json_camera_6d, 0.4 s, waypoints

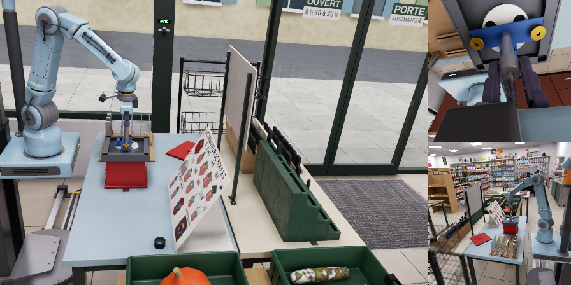R -345 -88 1474, -9 90 42, 20 43 -88, 24. Base. Camera 1625, 9 -90 -42
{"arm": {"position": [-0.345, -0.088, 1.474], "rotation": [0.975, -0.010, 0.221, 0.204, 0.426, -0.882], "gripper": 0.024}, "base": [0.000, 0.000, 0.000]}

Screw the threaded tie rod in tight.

{"arm": {"position": [-0.337, -0.086, 1.473], "rotation": [0.808, 0.305, -0.504, -0.583, 0.293, -0.758], "gripper": 0.000}, "base": [0.000, 0.000, 0.000]}
